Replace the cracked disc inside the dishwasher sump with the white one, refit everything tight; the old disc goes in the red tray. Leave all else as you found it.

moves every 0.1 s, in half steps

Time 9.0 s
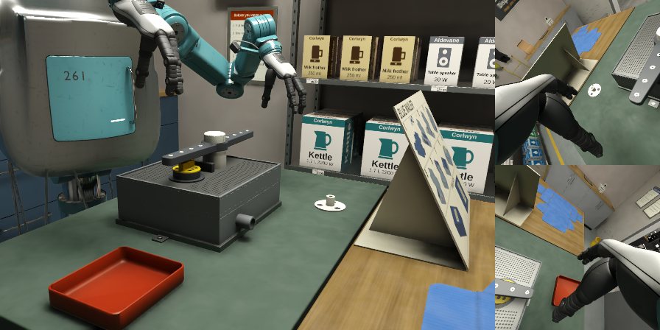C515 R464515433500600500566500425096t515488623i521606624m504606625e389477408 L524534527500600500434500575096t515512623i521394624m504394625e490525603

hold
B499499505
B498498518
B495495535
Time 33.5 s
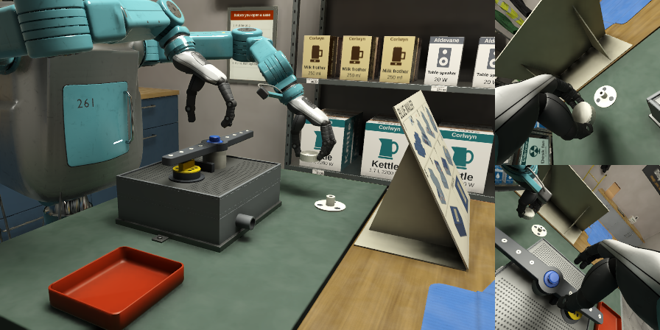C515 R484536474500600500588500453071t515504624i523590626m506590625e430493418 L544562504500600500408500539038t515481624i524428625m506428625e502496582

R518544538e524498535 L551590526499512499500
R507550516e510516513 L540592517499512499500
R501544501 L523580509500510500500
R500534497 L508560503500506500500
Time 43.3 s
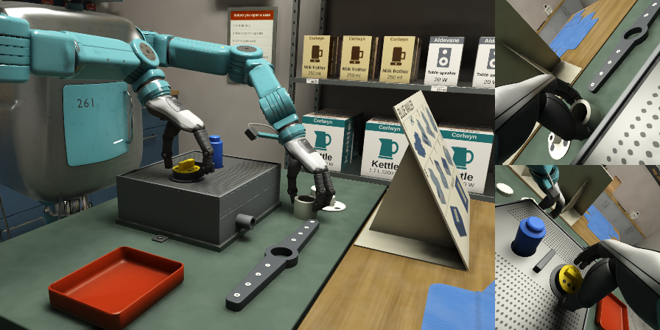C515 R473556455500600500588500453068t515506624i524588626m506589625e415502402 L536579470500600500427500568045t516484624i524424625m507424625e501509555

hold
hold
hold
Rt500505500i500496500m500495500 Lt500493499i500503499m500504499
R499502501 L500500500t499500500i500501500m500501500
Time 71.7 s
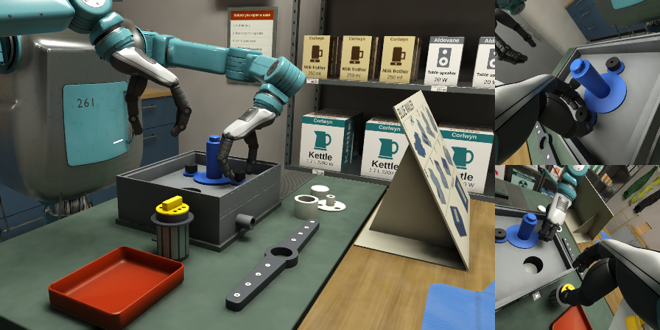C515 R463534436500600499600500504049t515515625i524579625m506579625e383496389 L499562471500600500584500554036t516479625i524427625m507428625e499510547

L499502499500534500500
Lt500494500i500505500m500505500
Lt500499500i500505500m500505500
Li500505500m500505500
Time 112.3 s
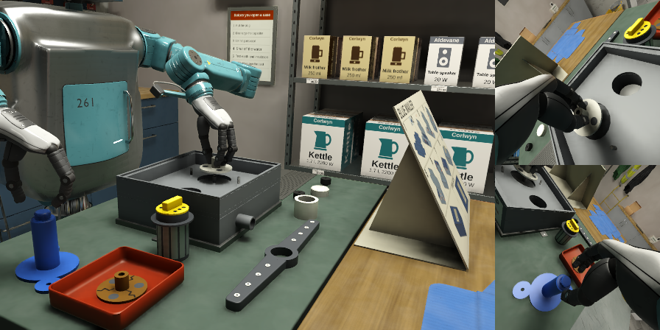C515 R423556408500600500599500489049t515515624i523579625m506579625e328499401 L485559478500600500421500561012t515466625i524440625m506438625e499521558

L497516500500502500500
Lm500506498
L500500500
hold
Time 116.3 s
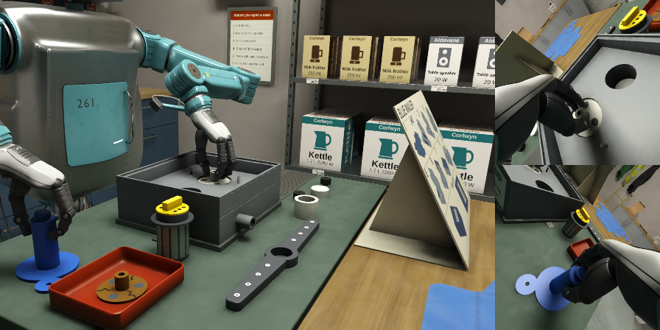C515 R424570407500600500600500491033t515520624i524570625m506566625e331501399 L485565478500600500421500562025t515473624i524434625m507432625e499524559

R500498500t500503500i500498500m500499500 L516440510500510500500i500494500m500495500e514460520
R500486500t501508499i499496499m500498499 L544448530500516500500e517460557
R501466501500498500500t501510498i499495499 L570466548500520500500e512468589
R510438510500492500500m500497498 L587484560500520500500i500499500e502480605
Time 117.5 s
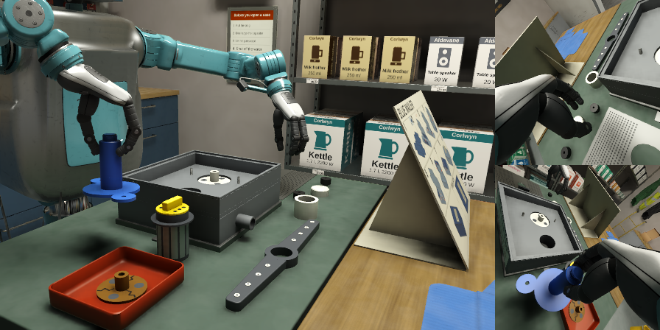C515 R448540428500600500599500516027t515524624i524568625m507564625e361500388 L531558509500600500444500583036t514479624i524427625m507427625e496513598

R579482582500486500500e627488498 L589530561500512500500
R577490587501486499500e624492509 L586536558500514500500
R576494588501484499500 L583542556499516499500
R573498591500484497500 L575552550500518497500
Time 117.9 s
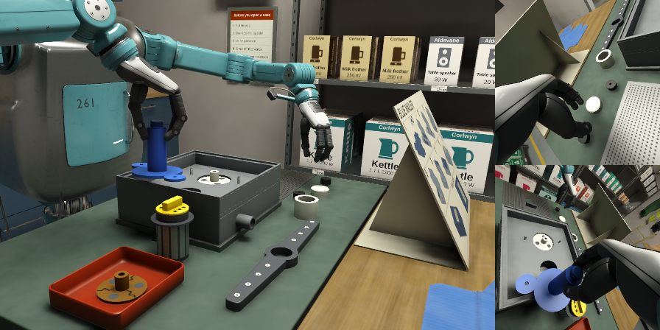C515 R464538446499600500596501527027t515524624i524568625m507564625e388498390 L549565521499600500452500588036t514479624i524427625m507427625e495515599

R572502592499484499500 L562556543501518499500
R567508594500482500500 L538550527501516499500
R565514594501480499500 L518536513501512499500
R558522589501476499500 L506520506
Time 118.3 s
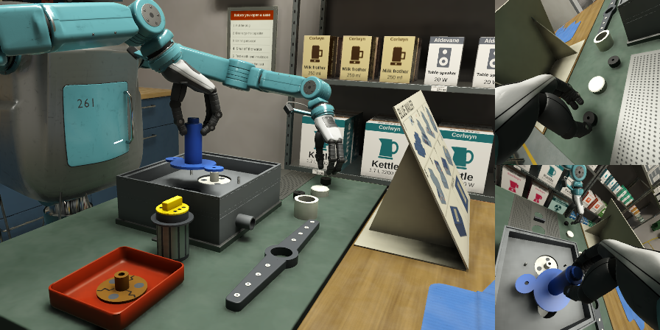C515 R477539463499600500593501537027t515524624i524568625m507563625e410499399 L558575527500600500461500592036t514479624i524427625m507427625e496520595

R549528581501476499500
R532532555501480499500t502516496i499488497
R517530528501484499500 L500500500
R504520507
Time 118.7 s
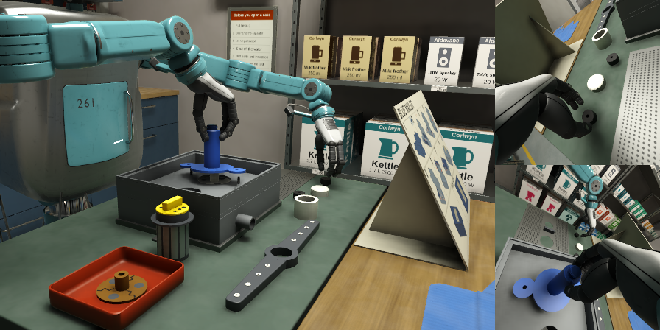C515 R486545477500600500585500552024t514525624i525568625m507561624e421503407 L558576527500600500462500593036t514479624i524427625m507427625e496520594

hold
hold
R500502500
hold
Rt504516497 L500504500
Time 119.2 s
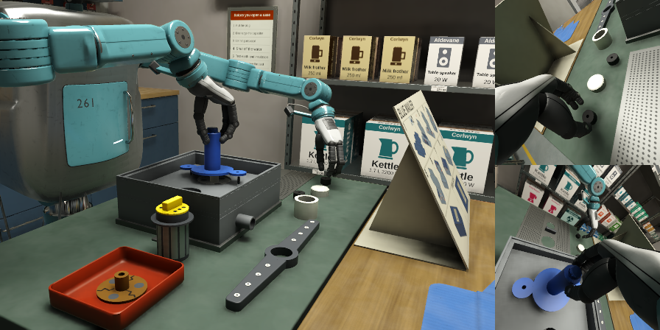C515 R486546478500600501585500553024t514525624i525568625m507561624e421503407 L558576527500600501462500593036t514479624i524427625m507427625e496520594

R501502499 L500508500
R503502500500502500500 L500512500
R503502500500504500500 L500512500
R504504501 L500512500
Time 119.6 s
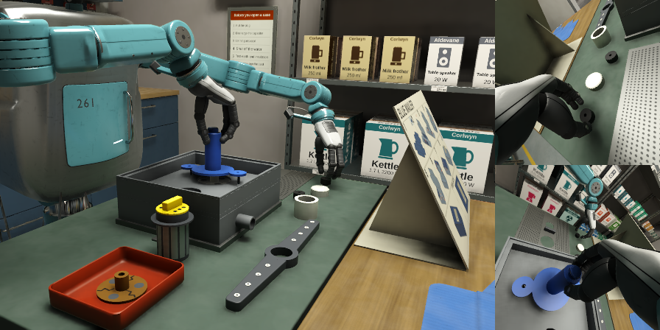C515 R486546478500600501586500552024t515525624i525568625m507560624e421503407 L558578527500600501462499593036t514479624i524427625m507427625e496521594

R504502499499504499500 L500512500
R504502499 L501512499
R506504500500504500500 L501512499
R507504499500506500500t503516496i497488497m499498500 L500512500
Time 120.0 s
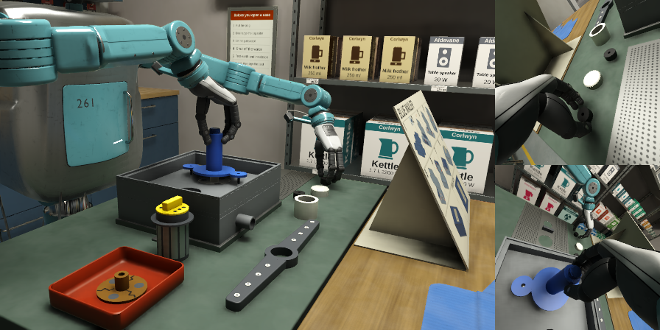C515 R487547478500600500587500549024t515526624i525568626m507560624e421503408 L558581527500600500462500593036t514479624i524427625m507427625e496522593

R506504500 L500512500
R503504500500502500500
R500506500
R500508500
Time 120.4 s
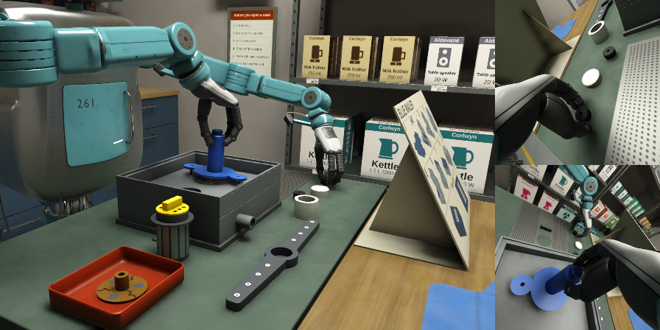C515 R488547477500600500588500548024t515526624i524569626m506560625e422504408 L558582527500600501462500593036t514479624i524427625m507427625e496523593

R499512501
R499514501
R497516500
R497498500
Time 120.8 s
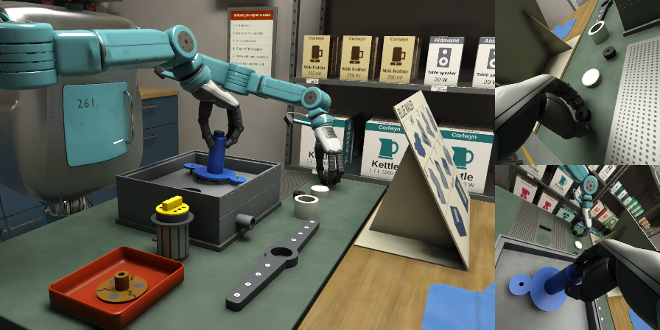C515 R488548477501600500588499548023t514527624i524569626m505561625e422504408 L558582527500600501462499593036t514479624i524427625m507427625e496523593

Ri498486496
hold
R499500501
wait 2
R496494501
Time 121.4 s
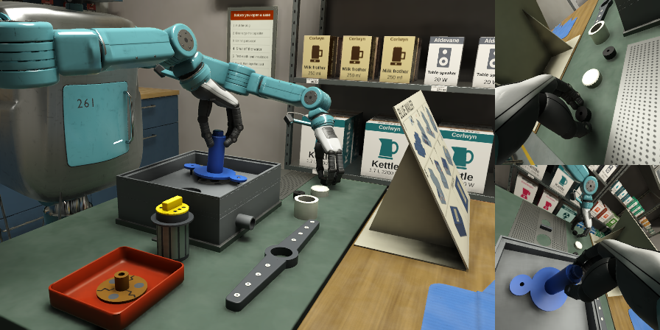C515 R488548477500600500588500548024t514526624i524569626m505561625e422504408 L558582527500600501462500593036t514479624i524427625m507427625e496523593

R496490501
R499490501
hold
R501498499
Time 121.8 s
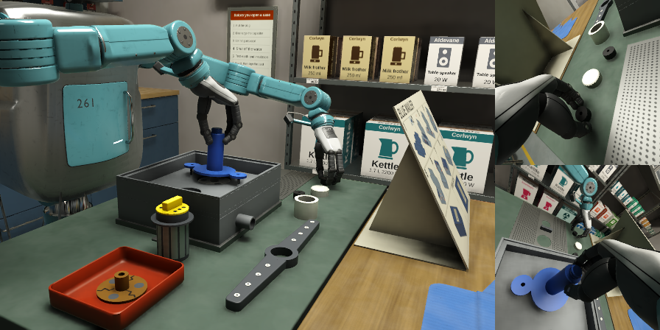C515 R488546478500600500588500548024t515526624i524569626m506560625e422503408 L558582527500600501462500593036t514479624i524427625m507427625e496523593

hold
hold
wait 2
R499498501
R497498503
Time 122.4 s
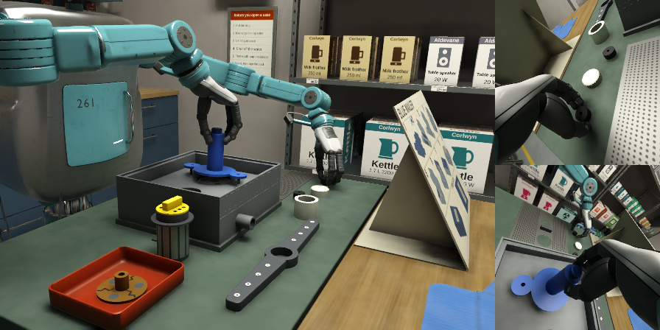C515 R487546477500600500588500548024t515526624i524569626m506560625e422503408 L558582527500600501462500593036t514479624i524427625m507427625e496523593

hold
hold
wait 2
R494500500500496500500
R492502500500492500500
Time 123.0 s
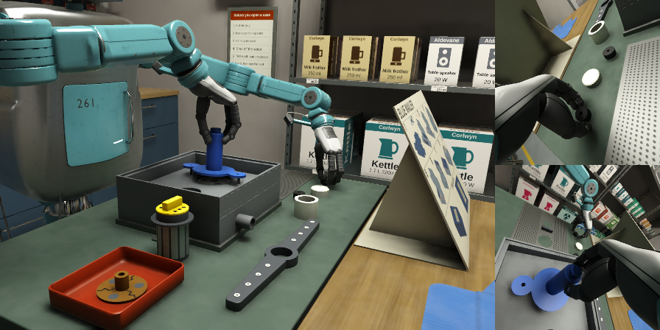C515 R487546478500600500587500549024t515526624i524569626m506560625e422503408 L558582527500600501462500593036t514479624i524427625m507427625e496523593

R492502500500490500500
R493504501
R493508501
R494510503
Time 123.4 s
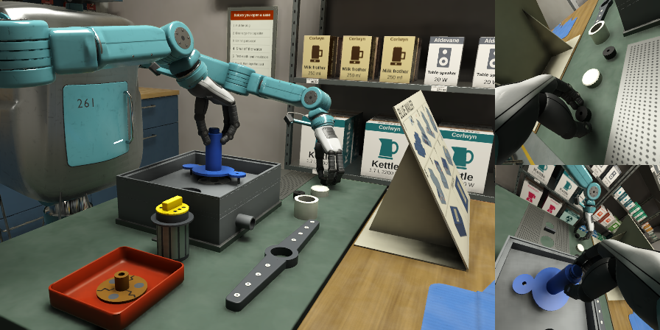C515 R486547478501600500585499552023t515526624i524569626m505560625e421504407 L558582527500600501462500593036t514479624i524427625m507427625e496523593

R499498501500500500500t502515496i498485496m501499500
hold
R496500501499498501500
R497500500
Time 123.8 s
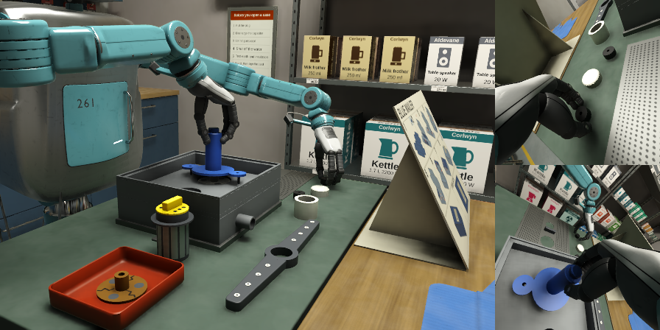C515 R486546478501600500585499553024t515526624i523569626m506561625e421503407 L558582527500600501462499593036t514479624i524427625m507427625e496523593

hold
hold
R497500500503500503500
R499498496504500501500
R501498493506498500500
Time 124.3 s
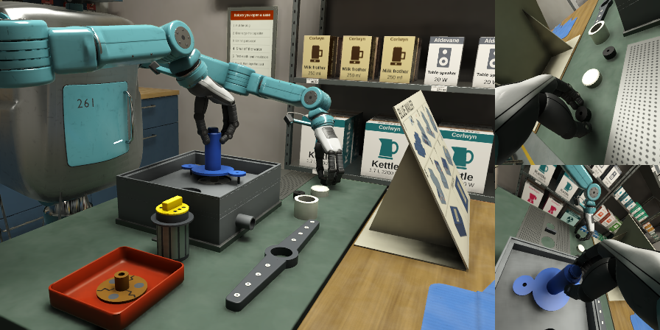C515 R486546477500600502585499553024t515526624i523569626m506561625e420504407 L558582527500600501462500593036t514479624i524427625m507427625e496523593

R503496492506498500500
R504496493507500501500
R504496493
R503498497503500500500
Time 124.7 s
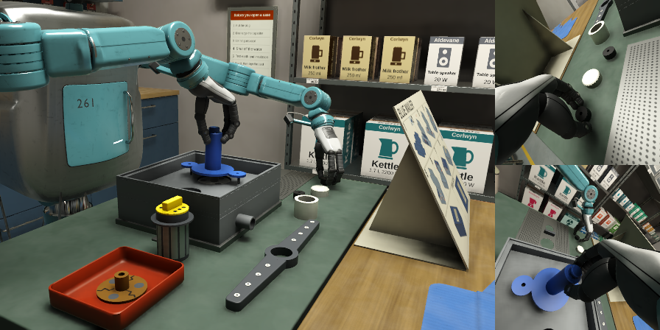C515 R486546476500600506585497553024t515526624i523569626m506561625e419505405 L558582527500600501462500593036t514479624i524427625m507427625e496523593

R501498499
hold
hold
hold
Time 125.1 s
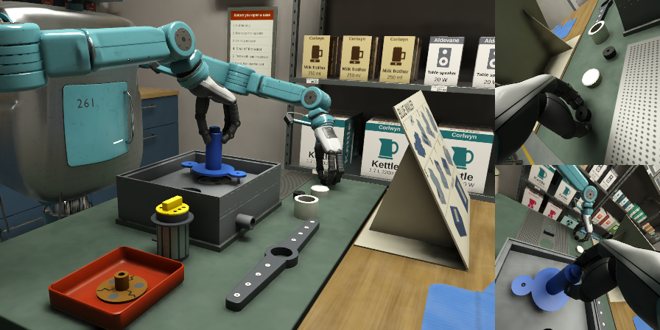C515 R487546476500600506584497553024t515526624i523569626m506561625e419505405 L558582527500600501462500593036t514479624i524427625m507427625e496523593

hold
R499500501500500497500
R500502503
R500502503500502497500
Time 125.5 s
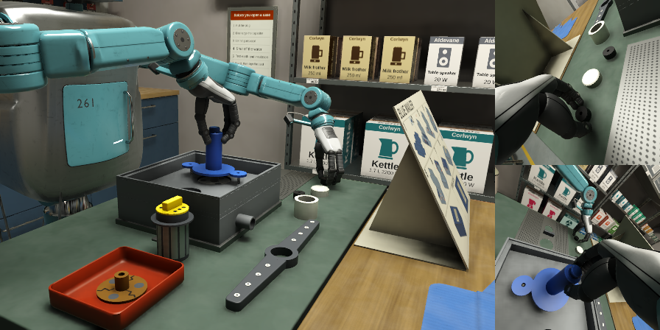C515 R487546476501600506584496554024t515526624i523569626m506561625e418505405 L558582527500600501462500593036t514479624i524427625m507427625e496523593

hold
R500500500
hold
hold
hold
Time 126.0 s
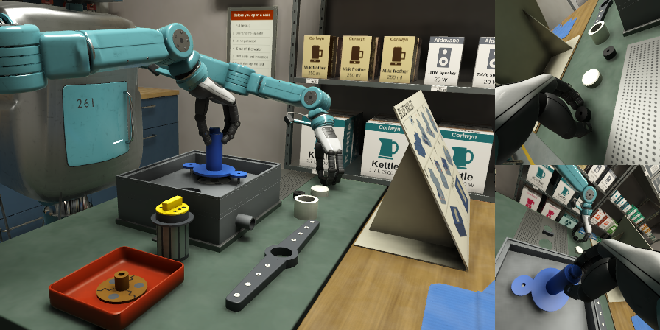C515 R487546476502600506585495553024t515526624i523569626m506561625e418505405 L558582527500600501462500593036t514479624i524427625m507427625e496523593

R501500499
R500504497503500500500
R500506497
R500508500
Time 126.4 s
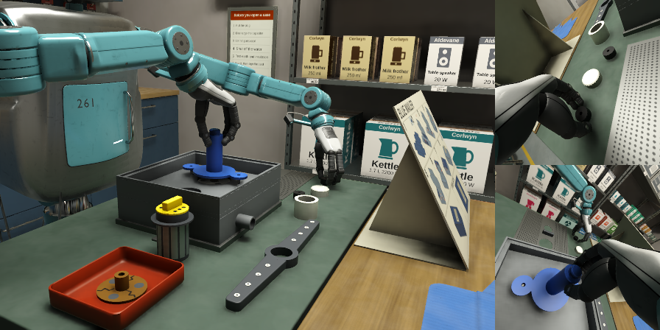C515 R487547476502600507585494553024t515526624i523569626m506561625e418506405 L558582527500600501462500593036t514479624i524427625m507427625e496523593

R500510500
R500510500
R500510500
R500510500
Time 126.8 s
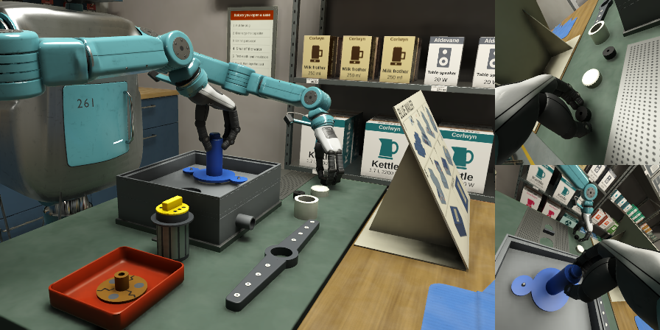C515 R487549476502600507585495553024t515526624i523569626m506561625e418507405 L558582527500600501462500593036t514479624i524427625m507427625e496523593

R500510500
R500508500
R500506500
hold
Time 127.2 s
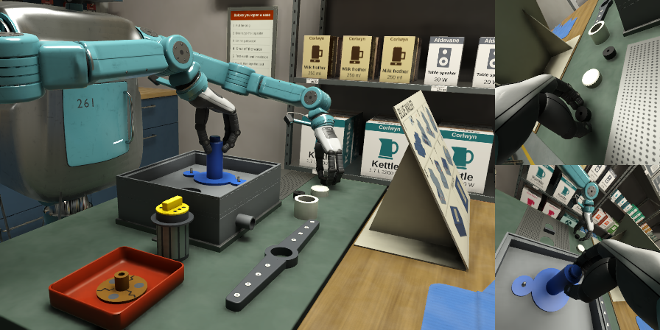C515 R487551476502600507585494553024t515526624i523569626m506561625e418508405 L558582527500600501462500593036t514479624i524427625m507427625e496523593

hold
Rt501507498i500493498m500499500 L500502500t501495500i500505500m500505500
R500500500t499500500i500499500m500499500 L499504499
Rt500499500i500501500m500501500 Lt500495500i500505500m500505500
Rt500499500i499502500m500502500 Lt500496500i500505500m500505500
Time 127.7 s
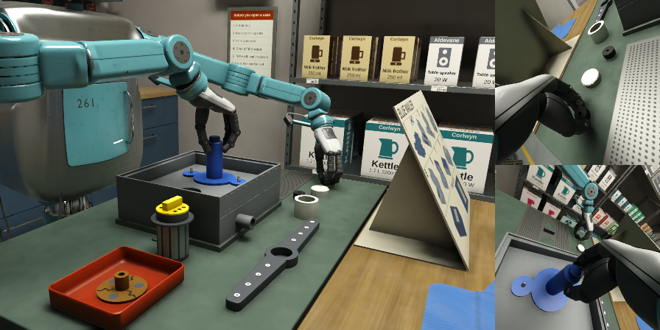C515 R487551476502600507585494553027t515524624i524570626m506561625e418508405 L558582527500600501462499593026t515474624i524433625m507433625e496523593

Rt500499500i499502500m500503500 Lt500496500i500505500m500505500
Rt500498500i500503500m500504500 Lt500496500i500505500m500506500
Rt500492500i500507500m500513500 Lt500499500i500501500m500501500
Rt501490500i500508500m500515500 Lt501494498i500502499m499502498
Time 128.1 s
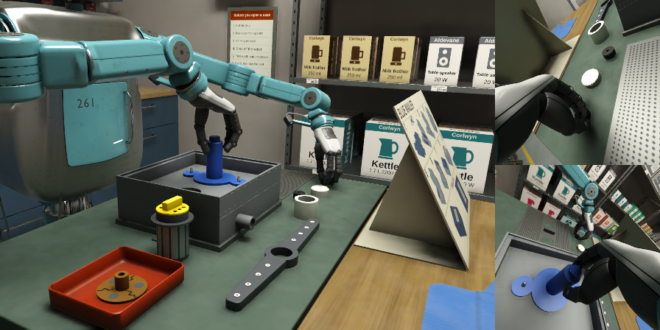C515 R487551476502600507585494553039t515519624i523576626m506571625e418508405 L558582527500600501462500593023t515473625i524436626m507435626e496523593

Rt501494500i500505500 Lt501488497i499503499m499504498
R500498500 L500498500t501486496i499505498m499507497
R500484500 L494488497500502500500i499506498
R500466500t500499500i500501499m500502500 L484476493i499507498
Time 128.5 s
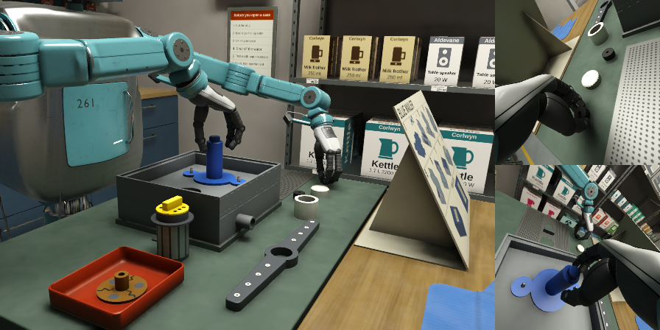C515 R487549476502600507585495553049t515515624i523579626m506579625e418508405 L557581527500600501463500593020t515471624i524436625m506436625e496522593

R500448500t500493500i500507499m500507500 L466458483500504500500
R499438499497504500500t500490500i500509500m500509500 L445446473499506501500
R497448494492514503500t500492500 L429438466499506501500
R496466487487524504500m500504500 L420440461500504500500
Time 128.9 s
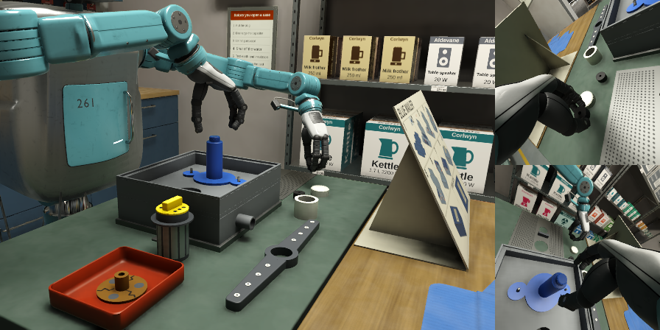C515 R487538475501600503588497547066t515506624i523588626m506587625e419501405 L545570521500600500466500594020t515471624i524436625m506436625e495518599

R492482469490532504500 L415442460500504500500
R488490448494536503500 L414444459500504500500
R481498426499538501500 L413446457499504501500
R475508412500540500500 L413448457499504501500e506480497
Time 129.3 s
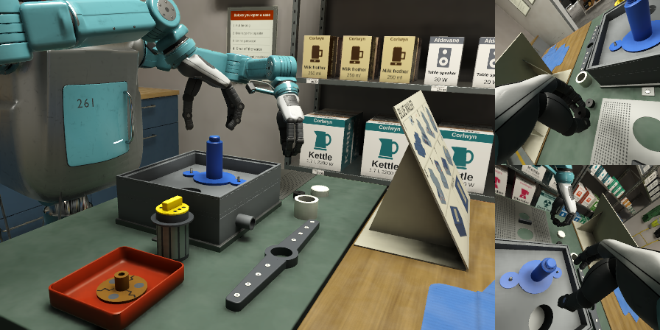C515 R484536465500600500596500527068t515505624i523588626m506588625e415497402 L530560513501600500468500595020t515471624i524436625m506436625e494515602

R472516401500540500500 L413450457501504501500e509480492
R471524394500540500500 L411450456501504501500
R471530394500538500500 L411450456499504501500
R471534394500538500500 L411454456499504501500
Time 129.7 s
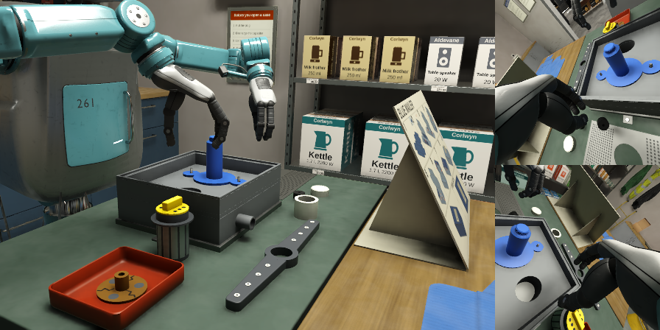C515 R477542441500600500600500495068t515505624i523588626m506588625e400500394 L509548503500600500471500596005t516461621i523442624m506441623e496511599

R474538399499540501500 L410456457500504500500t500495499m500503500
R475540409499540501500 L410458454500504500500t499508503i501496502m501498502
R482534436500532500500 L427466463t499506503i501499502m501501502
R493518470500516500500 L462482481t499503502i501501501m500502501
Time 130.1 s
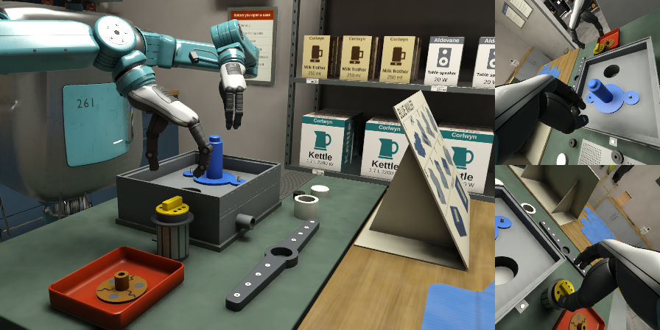C515 R473549425500600501595500470068t515505624i523588626m506588625e389503390 L493540495501600500473500596009t515465624i524440625m507442625e500509589

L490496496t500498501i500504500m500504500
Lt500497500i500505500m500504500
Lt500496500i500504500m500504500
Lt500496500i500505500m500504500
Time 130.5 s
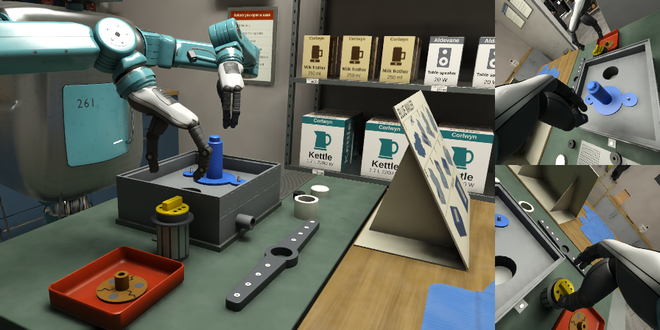C515 R473549425500600500595500470068t515505624i523588626m506588625e389504390 L492540495500600500473500596000t515462624i524446625m506447625e500509588

R500500500 L500500500m500503500
Lt500506502i501492503m499506496
Lt499524504i500474504m498513481
Lt500536502i496460501m499512463
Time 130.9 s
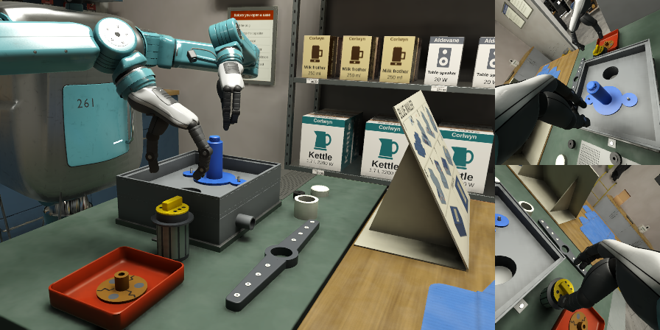C515 R473549425500600500595500470068t515505624i523588626m506588625e389504390 L492540495500600500473500596008t515469627i525436629m505456618e500509588

Lt501537498i492461496m500503461
Lt501529496i494476496m501496474
Lt500519496i495486496m501496489
Li497494498
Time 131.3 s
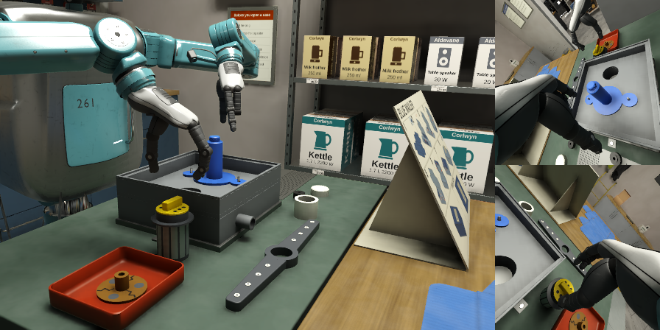C515 R473549425500600500595500470068t515505624i523588626m506588625e389504390 L492540495500600500473500596068t515510624i517397625m506458577e500509588

Lm501498497
hold
R499502499500502500500 L501502504499498501500t500497501i500504501m500499498
R499508493500506500500 L507506513496492507500t500491501i500510501
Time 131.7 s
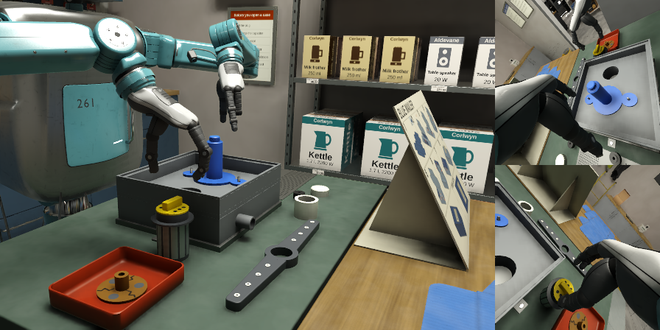C515 R473549425500600500595500469068t515505624i523588626m506588625e389504390 L492541496499600499472501596068t515511624i515398625m506456574e500509589

R497514489500512500500 L514512526493486513500t500486501i500512501
R494520483500518500500 L520518540490482518500t500487500i500513500
R494522480500522500500 L524522547489478523500t500489500i500513500
R494520483500520500500 L527522550487474524500t500488500i500513500
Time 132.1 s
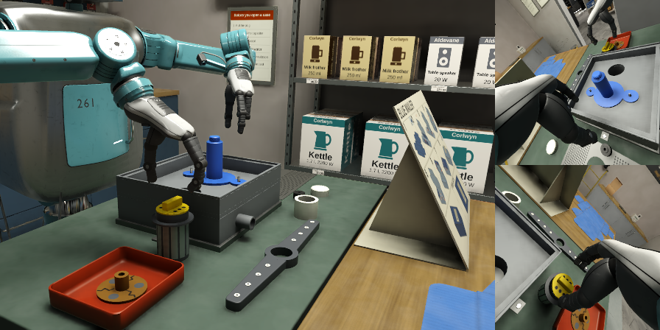C515 R472553421500600500590500457068t515505624i523588626m506588625e389505390 L496544503486599491459503591043t515494624i516415625m506456574e496512600

R496516487500514500500 L527524550487474524500t500486500i500512500
R499508493 L525524548487474524500t500497500i500502500
L522526543487474524500t500495500i500505500m500500498
L520530537489474525500t500499500i500503500m501500500
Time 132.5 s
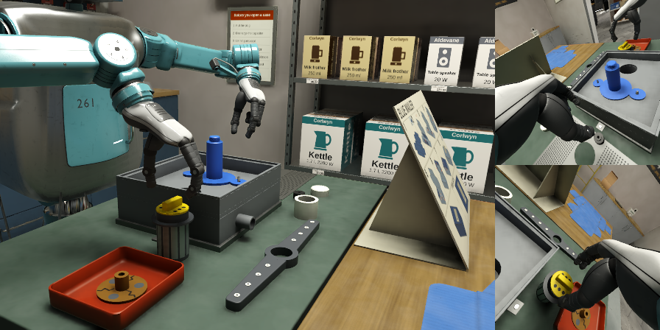C515 R472555420500600500588500453068t515505624i523588626m506588625e389506390 L501549512473594478442502581030t515485624i516424625m506456573e488512613

L515536533486476525500t500497500m500500501
L511542526483476523500t500501500i499500500m500500501
L507548518480476520500t500495499i500505499m500500499
L503554511480474517500t500497500i500501500m500501500
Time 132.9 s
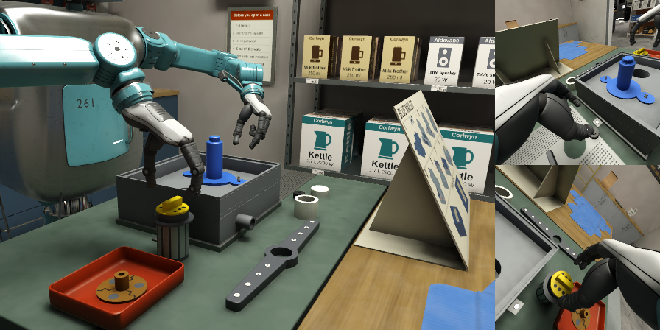C515 R472555420500600500588500453068t515505624i523588626m506588625e389506390 L502558516463584461428501570025t515482624i515427625m506456574e481513621

L500558506480474517500t500496500i500503500m500500499
L496562499477474517500t500499500i500498500m500500501
L496564496477474517500
L493562493477476517500i500498500
